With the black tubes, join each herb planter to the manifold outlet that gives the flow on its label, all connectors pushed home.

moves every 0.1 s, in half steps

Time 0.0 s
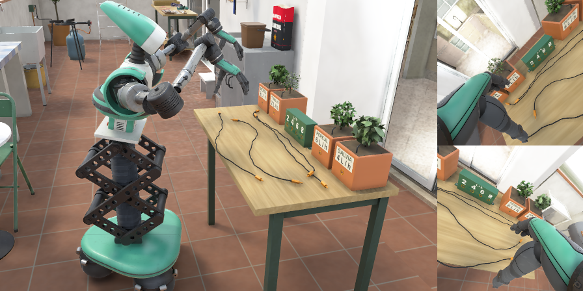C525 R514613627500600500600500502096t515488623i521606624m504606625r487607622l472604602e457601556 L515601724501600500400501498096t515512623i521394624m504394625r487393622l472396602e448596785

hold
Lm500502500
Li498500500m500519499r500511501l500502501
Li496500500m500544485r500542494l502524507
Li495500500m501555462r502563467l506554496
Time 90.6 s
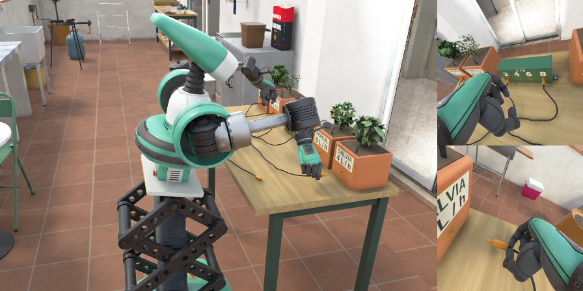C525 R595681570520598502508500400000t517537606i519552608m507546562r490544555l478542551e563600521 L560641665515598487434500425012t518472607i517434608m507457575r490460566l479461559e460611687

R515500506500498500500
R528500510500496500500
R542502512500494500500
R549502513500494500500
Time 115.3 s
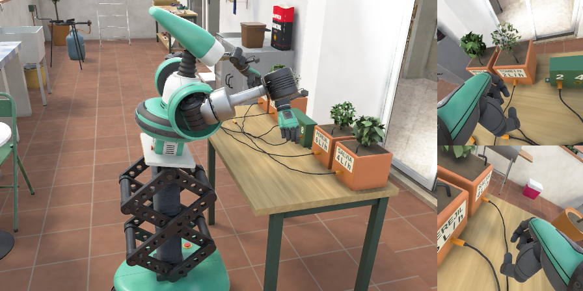C525 R581663612519598503512500401012t518528606i517567607m506543574r490540566l478539560e552588560 L550641717515598487435500424012t518472607i517434608m507457575r490460566l479461559e449612738

hold
R498504501
hold
hold
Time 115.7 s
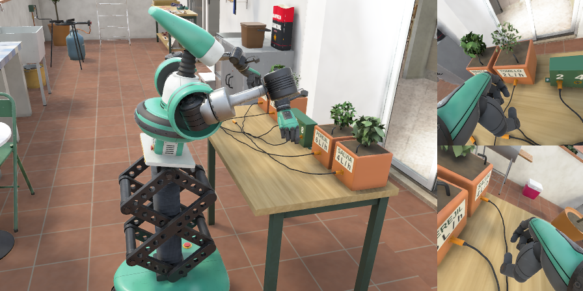C525 R580663612518598502512500401012t518528606i517567607m506543574r490541566l478539560e552588560 L550641717515598487435500424012t518472607i517434608m507457575r490460566l479461559e449612738

hold
hold
B500503500
B499509500
B498517500
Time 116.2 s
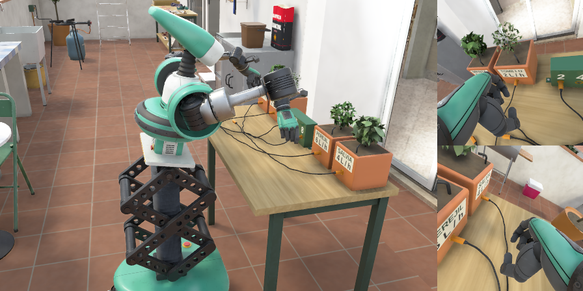C525 R580663614518598503512500401012t518528606i517567607m506543574r490541566l479539560e551588561 L549641718515598487435500424012t518472607i517434608m507457575r490460566l479461559e448612739

B497524501
B496530501
B495536501
B495541500
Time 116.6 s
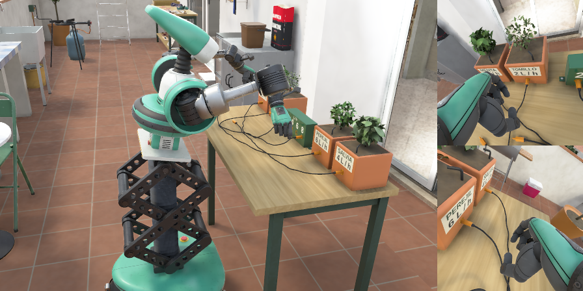C525 R575663627518598503513500401012t518528606i517567607m506543574r490541566l479539560e547588573 L544641732515598487435500424012t518472607i517434608m507457575r490460566l479461559e444612751

B495545501
B494549501
B493553501
R498500501 B493556501
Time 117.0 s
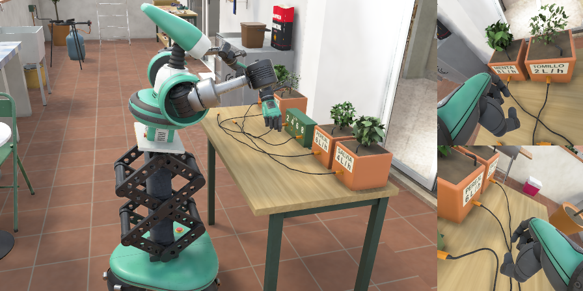C525 R567663647518598503513500401012t518528606i517567607m506543574r490541566l478539560e540588592 L536641752515598487435500424012t518472607i517434608m507457575r490460566l479461559e436612770

B493557501
B493558501
B493557501
B493557501
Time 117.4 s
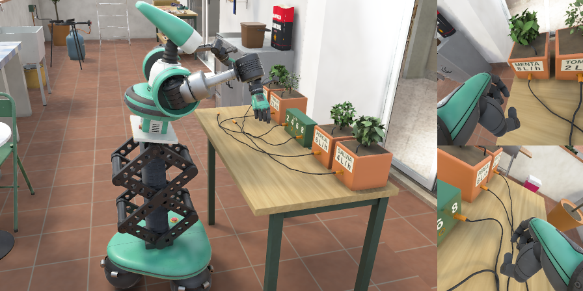C525 R558663671518598502513500401012t518528606i517567607m506543574r490541566l479539560e531588615 L526641775515598487435500424012t518472607i517434608m507457575r490460566l479461559e426612792

B493555501
B494552501
B494548501
B494545501
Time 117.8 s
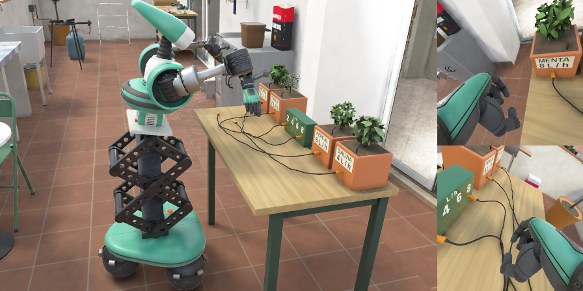C525 R550663691518598502513500401012t518528606i517567607m506543574r490541566l478539560e523588636 L518641796515598487436500423012t518472607i517434608m507457575r490460566l479461559e418612813

B495540501
B496534501
B497528501
B497522500
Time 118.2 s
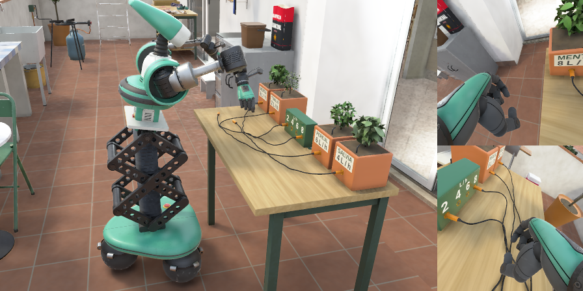C525 R544663705519598502514500401012t518528606i517567607m506543574r490541566l479539560e517588651 L512641809516598487436500423012t518472607i517434608m507457575r490460566l479461559e412612827

B498515500
B499508500
hold
hold
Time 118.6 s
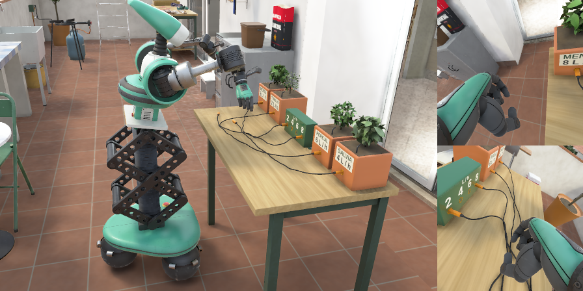C525 R543663707519598502514500401012t518528606i517567607m506543574r490541566l478539560e516588654 L511641811515598487436500423012t518472607i517434608m507457575r490460566l479461559e410612831

hold
hold
hold
R497504503500492500500
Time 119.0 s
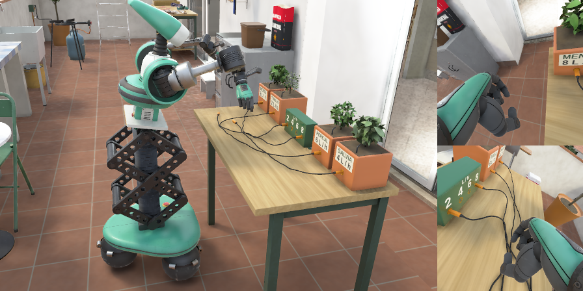C525 R543663707518598503514500401012t518528606i517567607m506543574r490541566l479539560e516588654 L511641811515598487436500423012t518472607i517434608m507457575r490460566l479461559e410612831

R495506504500484500500
R492508507500474500500
R490510508500468500500
R489512510502462499500
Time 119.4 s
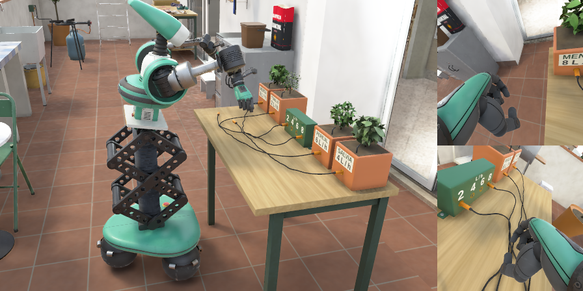C525 R542665709518598506533500406012t518528606i517567607m506543574r490541566l479539560e516587653 L511641811515598487436500423012t518472607i517434608m507457575r490460566l479461559e410612831

R489512510502462499500
R487512511500460500500
R489512512500460500500
R489512512502462499500
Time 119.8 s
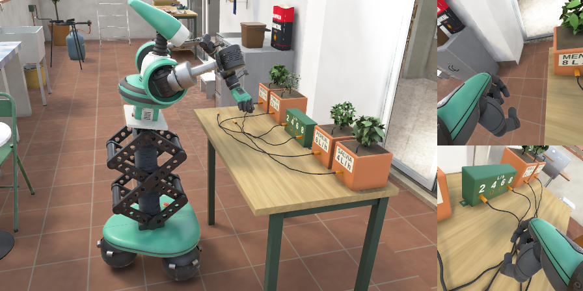C525 R539667712515598511559500419012t518528606i517567607m506543574r490541566l479539560e515586650 L511641811515598487436500423012t518472607i517434608m507457575r490460566l479461559e410612831

R489512510502462499500
R487512511500462500500
R487512511500462500500
R489512512502460499500
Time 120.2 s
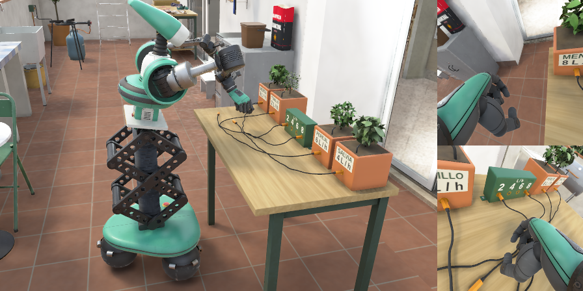C525 R536669714512598515579500439012t518528606i517567607m506543574r490540566l479539560e515586647 L511641811515598487436500423012t518472607i517434608m507457575r490460566l479461559e410612831

R489512512502460499500e496494480
R489512510502462499500e496494480
R489512510500462500500e498500480
R489512512501462502500e497498478
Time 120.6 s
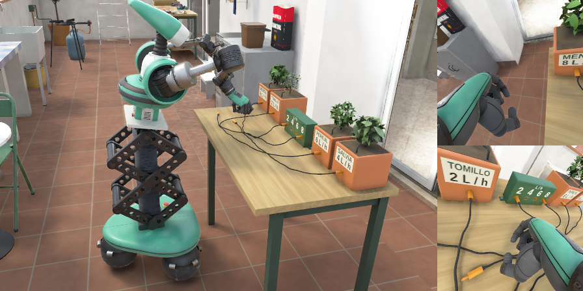C525 R534672717507598518593500464012t518528606i517566607m506543574r490540566l479539560e514585642 L511641811515598487436500423012t518472607i517434608m507457575r490460566l479461559e410612831

R489514512503460501500e497504478
R489512512502460499500
R489512512502462499500
R489512512502462499500
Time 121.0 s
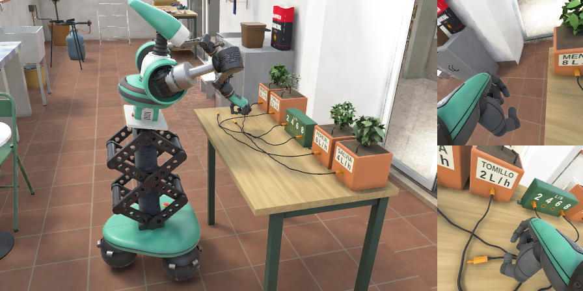C525 R532674720501598520600500491012t518528606i517567607m506543574r490540566l479539560e514586638 L511641811515598487436500423012t518472607i517434608m507457575r490460566l479461559e410612831

R487512513502460499500
R487512513500460500500
R489512512500462500500
R491510511503464501500
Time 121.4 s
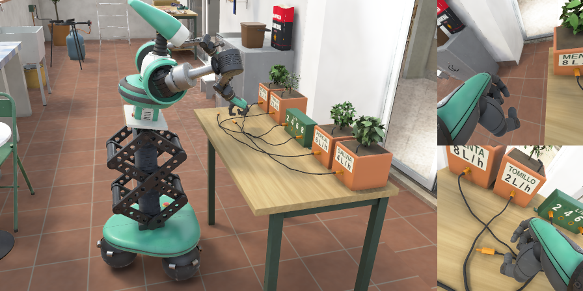C525 R529676722496598520598500520012t518528606i517566607m506543574r490540566l479539560e513587634 L511641811515598487436500423012t518472607i517434608m507457575r490460566l479461559e410612831

R489512510503466501500
R490518509502470499500e504528480
R492526509500474500500e508534485
R497532505500484500500
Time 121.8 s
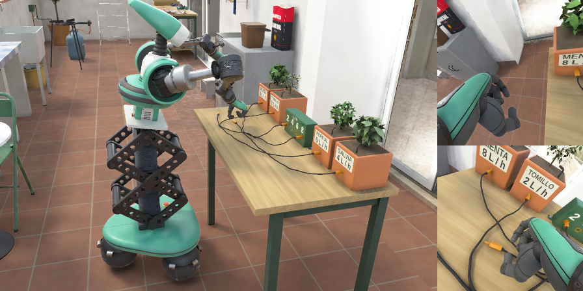C525 R527680724492598519592500540012t518528606i517566607m506543574r490540566l479539560e514592630 L511641811515598487436500423012t518472607i517434608m507457575r490460566l479461559e410611831

R499534503e509532501
R498526501
hold
hold
hold
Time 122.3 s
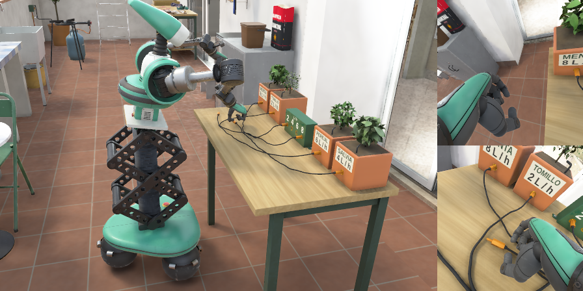C525 R527684724492598519591500541012t518528606i517566607m506543574r490540566l479539560e515596630 L511641811515598487436500423012t518472607i517434608m507457575r490460566l479461559e410611831

hold
hold
R502500499
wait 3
R501504502500498500500
